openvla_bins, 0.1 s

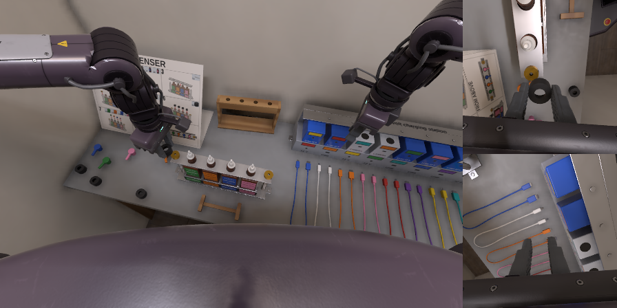R 328 -57 547, 0 48 88, 54 -74 41, 22. L -185 -16 568, 0 48 88, -37 82 -45, 31. Base. Camera 679, 0 -48 -88

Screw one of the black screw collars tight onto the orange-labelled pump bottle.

128 128 128 128 128 128 50 142 127 123 129 116 105 56 128 128 128
